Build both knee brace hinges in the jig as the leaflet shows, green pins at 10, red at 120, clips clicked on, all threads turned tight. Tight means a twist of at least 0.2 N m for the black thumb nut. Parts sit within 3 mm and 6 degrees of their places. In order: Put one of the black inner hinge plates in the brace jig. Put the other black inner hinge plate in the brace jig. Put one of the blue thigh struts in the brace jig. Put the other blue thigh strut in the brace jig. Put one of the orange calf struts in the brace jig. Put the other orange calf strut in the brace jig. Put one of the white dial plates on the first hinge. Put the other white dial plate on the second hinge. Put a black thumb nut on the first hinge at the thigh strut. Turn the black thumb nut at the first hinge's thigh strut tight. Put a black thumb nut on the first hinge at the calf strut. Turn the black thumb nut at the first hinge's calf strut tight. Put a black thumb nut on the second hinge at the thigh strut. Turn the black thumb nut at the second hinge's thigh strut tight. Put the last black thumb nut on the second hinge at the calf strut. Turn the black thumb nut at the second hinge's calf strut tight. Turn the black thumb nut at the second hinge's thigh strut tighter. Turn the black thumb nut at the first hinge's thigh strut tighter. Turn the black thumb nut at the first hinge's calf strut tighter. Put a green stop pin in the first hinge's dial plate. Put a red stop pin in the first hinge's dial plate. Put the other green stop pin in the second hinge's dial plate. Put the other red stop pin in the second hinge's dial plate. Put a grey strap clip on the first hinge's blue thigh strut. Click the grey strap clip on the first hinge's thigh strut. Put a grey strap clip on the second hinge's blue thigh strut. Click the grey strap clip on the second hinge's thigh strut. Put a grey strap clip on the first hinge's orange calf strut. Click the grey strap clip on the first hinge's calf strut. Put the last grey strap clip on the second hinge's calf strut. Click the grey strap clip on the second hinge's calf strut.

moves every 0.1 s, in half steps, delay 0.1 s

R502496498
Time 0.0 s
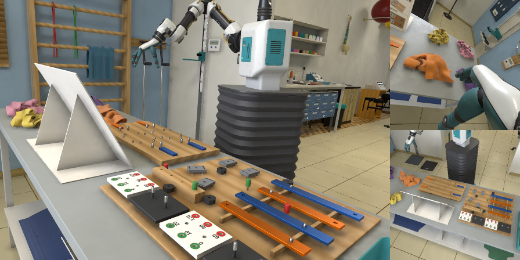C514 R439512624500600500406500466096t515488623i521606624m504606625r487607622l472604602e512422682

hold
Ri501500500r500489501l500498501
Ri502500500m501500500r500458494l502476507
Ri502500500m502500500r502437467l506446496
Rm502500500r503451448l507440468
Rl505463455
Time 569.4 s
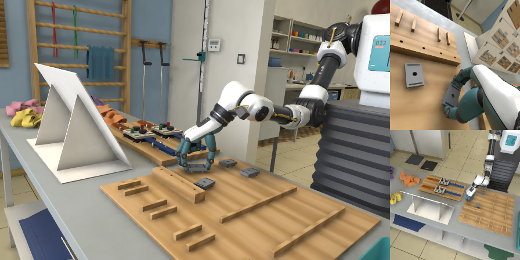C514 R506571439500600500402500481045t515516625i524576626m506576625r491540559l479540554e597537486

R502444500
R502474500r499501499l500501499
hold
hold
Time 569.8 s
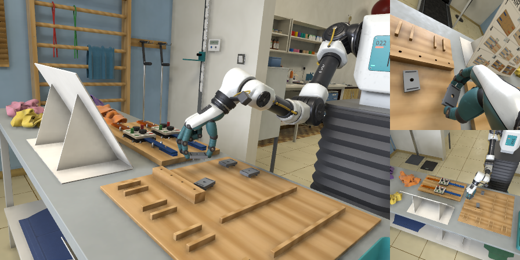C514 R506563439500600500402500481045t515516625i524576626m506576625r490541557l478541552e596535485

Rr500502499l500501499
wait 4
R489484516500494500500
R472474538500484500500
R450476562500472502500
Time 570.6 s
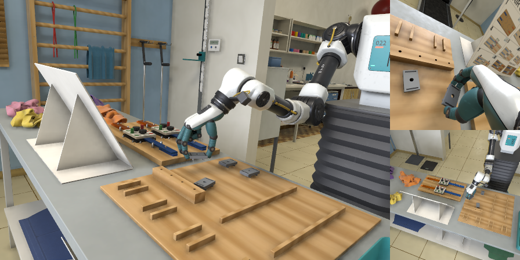C514 R506563440500600500402500480045t515516625i524576626m506576625r490543556l478542551e595535486

R439488578500464500500
R431496590500460500500
R431494590500460500500
R434496585500462500500
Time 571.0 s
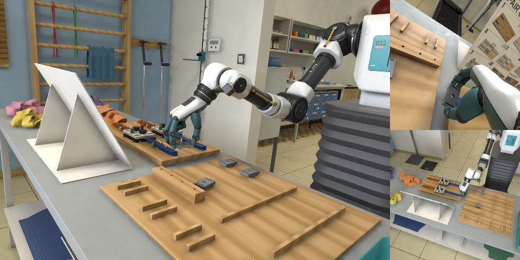C514 R494560454500600501409500459045t515516625i524576626m506576625r490543556l478542551e584535499

R443496576498466500500
R461508552498476500500
R482518526498488502500
R497516507
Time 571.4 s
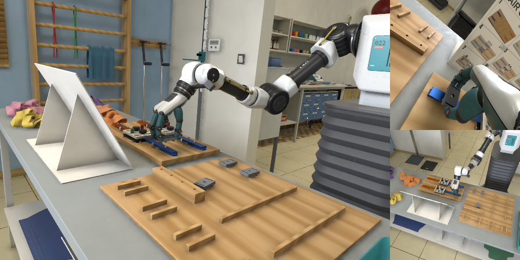C514 R482562469500600500421500438045t515516625i524576626m506576625r490543556l478542551e573529513

hold
hold
hold
R504500497502500498500
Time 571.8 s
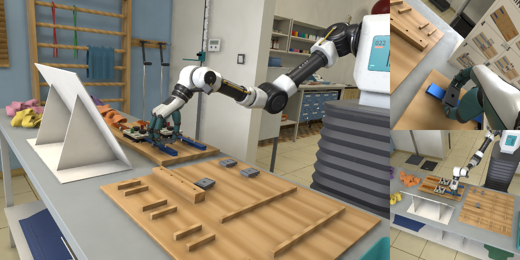C514 R481564470499600500422499438045t515516625i524576626m506576625r490543556l478542551e573530513

R504506497
R504508497
R502508500500500500500
R502506500
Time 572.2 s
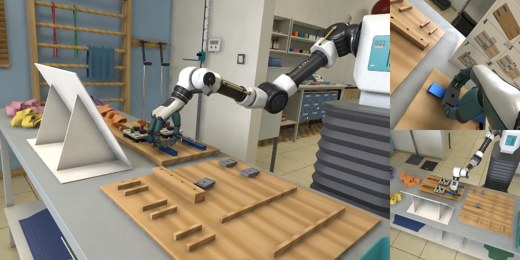C514 R481565470501600501422501438045t515516625i524576626m506576625r490543556l478542551e573530513

R502506500
R504504499
R504502499
hold
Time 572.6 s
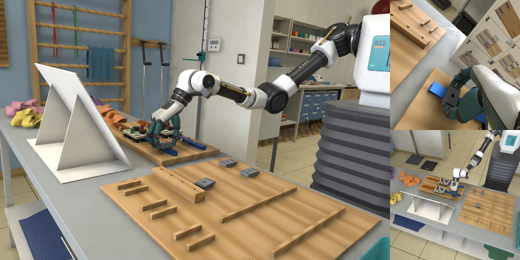C514 R481567470501600501422501438045t515516625i524576626m506576625r490543556l478542551e573530512

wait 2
Rt501508499i500496499m500496499
Rt500499500i500499500m500499500
Rt500498500i500502500m500502500
Rt500496500i500504500m500504500
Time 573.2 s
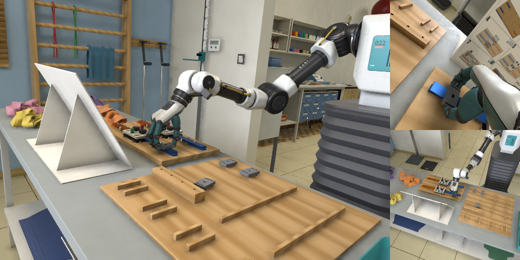C514 R481568469501600501422501438048t515515625i524577626m506577625r490543556l478542551e573530512

Rt500496500i500505500m500505500
Rt500497500m500503500r500500501l500499501
Rt500499500r500498504l500498503
Rt500501500r500499503l501498505
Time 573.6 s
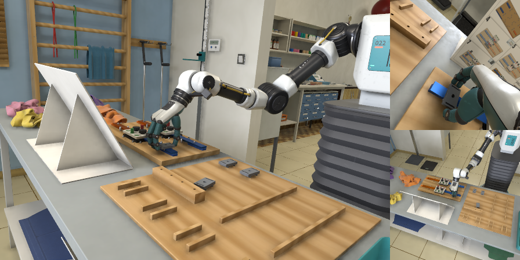C514 R481568469501600501422501438056t515511625i524582626m506582625r490543557l478542552e573530512

R502494500r500498506l500499503
R502488500l501498503
R502480502r500500504l501498503
R504472501r500500502
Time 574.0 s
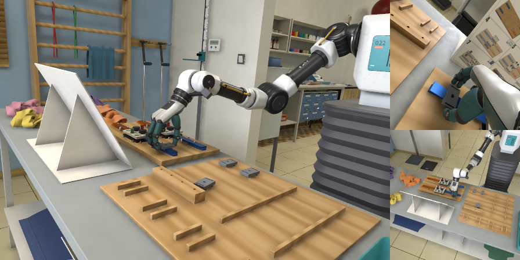C514 R481567469501600501422501438055t515512625i524582626m506582625r490540563l479539556e573530512

R504474501498500500500r500500502l500500502
R504482499r500500502
hold
Rl500501501
